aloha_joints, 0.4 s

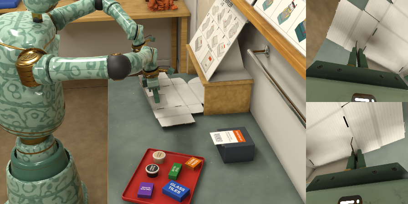R joints 109 22 -109 91 111 -83 99, 561 -91 66, 16 1 -99, -9 -100 -2, 6. L joints 116 35 -116 103 107 -79 112, 551 173 80, 22 3 -98, 35 -94 5, 6. Torso joints 244. Base. Camera 338 -1615 933, 12 86 -50, 99 -15 -3
[2.024, 0.607, -2.023, 1.790, 1.872, -1.383, 1.950, 0.06, 1.897, 0.391, -1.897, 1.588, 1.942, -1.450, 1.723, 0.05, 0.244, 0.000, 0.000, 0.000]

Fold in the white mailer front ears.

[1.974, 0.555, -1.988, 1.859, 1.799, -1.391, 1.624, 0.04, 1.865, 0.376, -1.850, 1.701, 1.807, -1.426, 1.426, 0.00, 0.243, 0.000, 0.000, 0.001]
